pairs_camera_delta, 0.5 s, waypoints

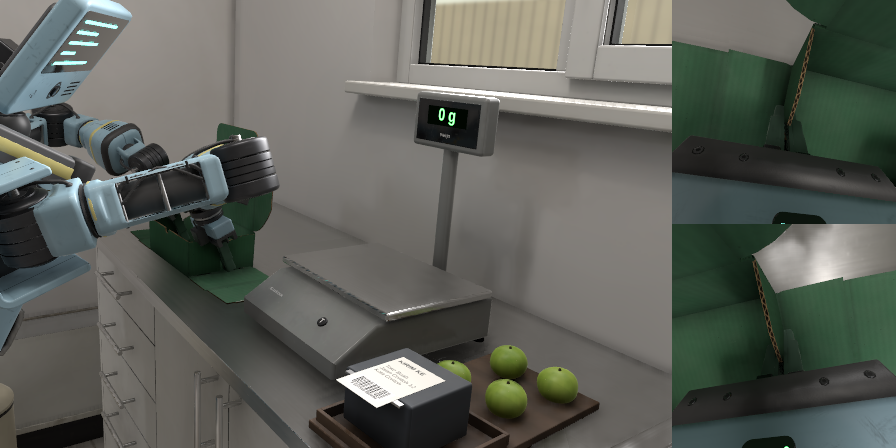R -238 90 1385, 25 85 45, 59 23 -77, 3. L -379 30 1559, 28 84 46, 58 24 -78, 3. Base. Camera 464, 5 -97 -25

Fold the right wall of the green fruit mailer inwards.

R: position x=+2 y=+17 z=+3 rotation rx=+0.2 ry=+0.3 rz=-1.3 grip=+42 | L: position x=+1 y=+1 z=+1 rotation rx=-0.2 ry=+0.1 rz=+0.1 grip=-3 | base forward=+0 left=+0 turn_left=+0.0
